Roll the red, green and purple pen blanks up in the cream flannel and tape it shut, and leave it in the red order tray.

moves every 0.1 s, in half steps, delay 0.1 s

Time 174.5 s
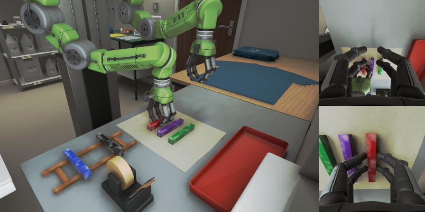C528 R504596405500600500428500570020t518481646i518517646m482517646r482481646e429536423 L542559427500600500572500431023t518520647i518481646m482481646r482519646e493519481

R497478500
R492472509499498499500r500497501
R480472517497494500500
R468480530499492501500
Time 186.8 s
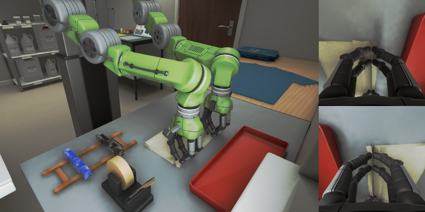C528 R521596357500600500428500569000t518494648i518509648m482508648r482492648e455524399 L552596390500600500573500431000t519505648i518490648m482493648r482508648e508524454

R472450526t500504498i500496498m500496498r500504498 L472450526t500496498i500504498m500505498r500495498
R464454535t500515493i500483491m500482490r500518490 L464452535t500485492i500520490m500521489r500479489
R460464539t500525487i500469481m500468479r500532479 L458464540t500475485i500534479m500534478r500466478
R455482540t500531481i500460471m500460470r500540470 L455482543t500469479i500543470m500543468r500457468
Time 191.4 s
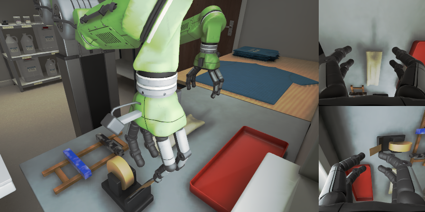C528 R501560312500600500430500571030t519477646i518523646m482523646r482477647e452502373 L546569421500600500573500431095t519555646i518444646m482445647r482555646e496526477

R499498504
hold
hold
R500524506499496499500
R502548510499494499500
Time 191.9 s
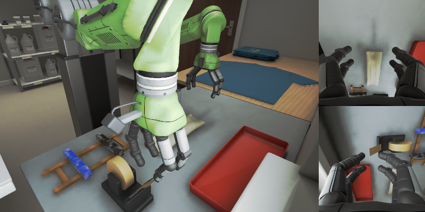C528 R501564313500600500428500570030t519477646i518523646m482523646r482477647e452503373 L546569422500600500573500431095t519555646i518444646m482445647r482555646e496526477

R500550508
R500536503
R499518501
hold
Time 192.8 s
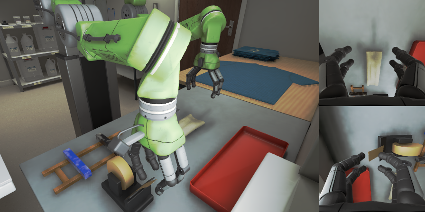C528 R501570314500600500427500569024t519480646i518521646m482521646r482480647e452507374 L546569422500600500573500431095t519555646i518444646m482445647r482555646e496526477

Rt500505500i500495500m500496500r500505500
Rt500505500i500495500m500496500r500505500
Rt500505500i500495500m500496500r500505500
Rt500505500i500495500m500496500r500505500
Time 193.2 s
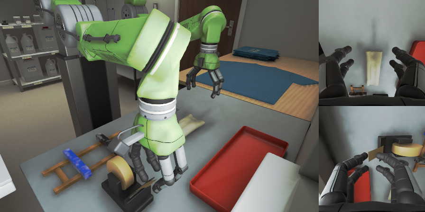C528 R501570314500600500427500569014t519486646i518516646m482517646r482485647e452507374 L546569421500600500573500431095t519555646i518444646m482445647r482555646e496526477

Rt500505500i500495500m500496500r500505500
Rt500505500i500495500m500496500r500505500
Rt500505500i500495500m500496500r500505500
Rt500505500i500495500m500495500r500505500
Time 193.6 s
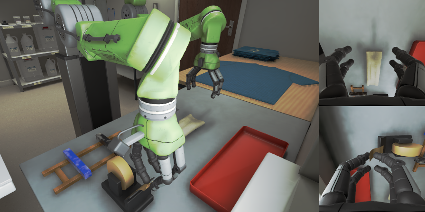C528 R501570314500600500427500569001t519493646i518509647m482512646r482492647e452507374 L546569422500600500573500431095t519555646i518444646m482445647r482555646e496526477

Rt500505500i500495500m500495500r500505500
Rt500505500i500495500m500495500r500506500
Rt500506499i500493499m500495500r500506499
Rt500504499i500495499m500495500r500505499
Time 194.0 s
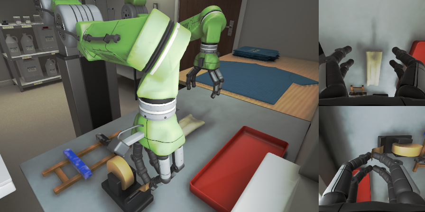C528 R501570314500600500427500569000t519494648i518509648m482509648r482495648e452507374 L546569422500600500573500431095t519555646i518444646m482445647r482555646e496526477

R492494509t500503498i500497498m500493499
R483488517m500492499
R475482523t500507497i500491497m500493497r500507497
R472476526t500513494i500482492m500484491r500517491
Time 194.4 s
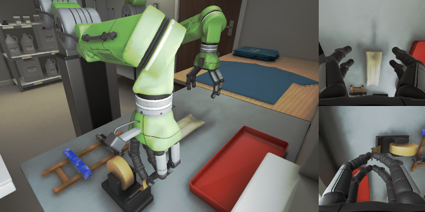C528 R498568316501600500427501569000t519494648i518509648m482507648r482495648e449510377 L546569421500600500573500431095t519555646i518444646m482445647r482555646e496526477

R472464529t500519490i500473486m500476485r500526485
R474452530t500521489i500471484m500474484r500528483
R481440537
R491436550r500527484
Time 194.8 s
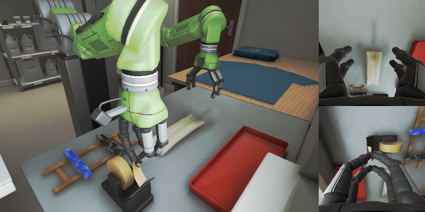C528 R493557324501600499427501569000t519494648i518508648m482506647r482496647e445511382 L546569421500600500573500431095t519555646i518444646m482445647r482555646e496526477

R504456573
R514482595e494500555 Le503502497
R517496606
R519498607
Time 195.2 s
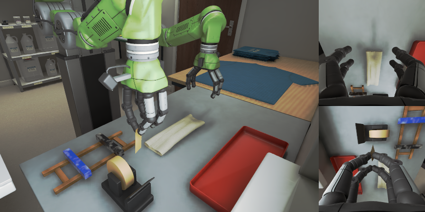C528 R496553343501600499427501569000t519494648i518508648m482506647r482496647e442512394 L546569422500600500573500431095t519555646i518444646m482445647r482555646e496526477

R519500607
R519498604
R519498604
R519502604
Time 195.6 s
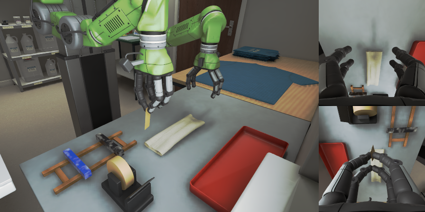C528 R499553363501600499427501569000t519494648i518508648m482506647r482496647e439515406 L546569422500600500573500431095t519555646i518444646m482445647r482555646e496526477

R519512604
R517524600
R516542596
R513554587 Le500490500
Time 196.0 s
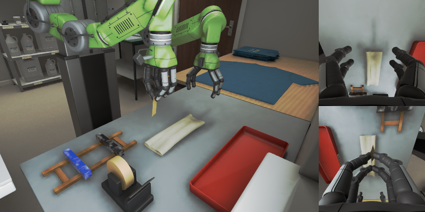C528 R503558384500600499427501569000t519494648i518508648m482506647r482496647e437520415 L546569422500600500573500431095t519555646i518444646m482445647r482555646e496526477

R511554575
R510550562
R508542549
R505534541
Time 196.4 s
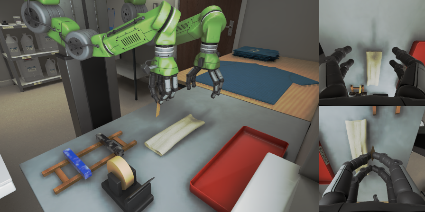C528 R506569398500600499427500569000t519494648i518508648m482506647r482496647e435528420 L546569422500600500573500431095t519555646i518444646m482445647r482555646e496525477

R503524531
R502516521
R502508513
hold
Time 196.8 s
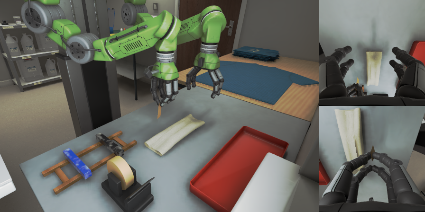C528 R507573403500600500427500569000t519494648i518508648m482506647r482496647e434530421 L546569422500600500573500431095t519555646i518444646m482445647r482555646e496525478

R497500500500500500500
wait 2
R499498501
R499500501
R499510501
R499522504
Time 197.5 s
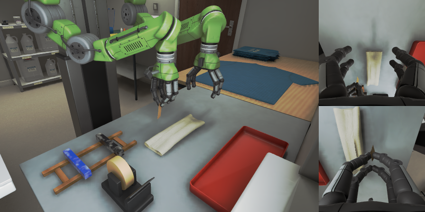C528 R507574403500600500427500569000t519494648i518508648m482506647r482496647e434531421 L546569422500600500573500431095t519555646i518444646m482445647r482555646e496525478

R499530504
R500530503500502500500
R507522496
R514514488
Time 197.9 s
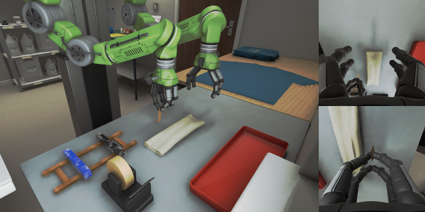C528 R508580403500600500428500569000t519494648i518508648m482506647r482496647e434533421 L546569422500600500573500431095t519555646i518444646m482445647r482555646e496525477

R520508483
R521502478
R521500478
R519498480
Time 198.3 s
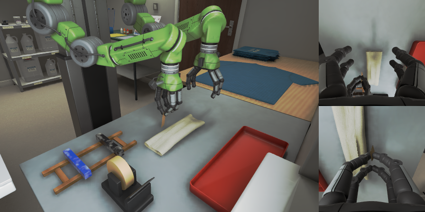C528 R512582399500600500428500569000t519494648i518508648m482506647r482496647e439532419 L546569422500600500573500431095t519555646i518444646m482445647r482555646e496525478

R519502480
R519504480
R518508481
R518512481
